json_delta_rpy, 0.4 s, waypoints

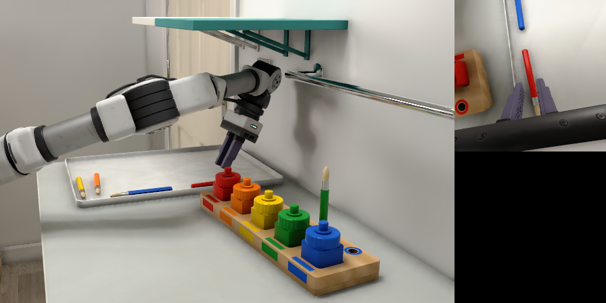R 775 72 60, -47 -2 -88, -5 100 0, 23. Base. Camera 355 -1025 402, 35 90 -26, 93 -36 1

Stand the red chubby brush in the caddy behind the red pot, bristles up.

{"arm": {"position": {"x": -0.7, "y": 0.0, "z": -8.4}, "rotation": {"roll": -0.3, "pitch": 0.2, "yaw": -0.1}, "grip": 0.24}, "base": {"forward": 0.0, "left": 0.1, "turn_left": 0.0}}
